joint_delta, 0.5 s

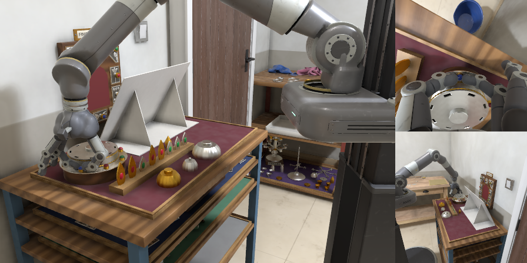R joints 7 56 12 79 -28 50 3, 725 2 64, 6 -1 -100, 99 -10 6, 7, tips 0 -19 158, 30 95 176, 0 12 161, -30 95 176. Torso joints 863. Base. Camera 380 871 486, 2 -94 -34, -100 -2 0

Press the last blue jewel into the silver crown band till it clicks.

R500498500501500501500519t500491500i500514493m500512500r500513493 B500500500
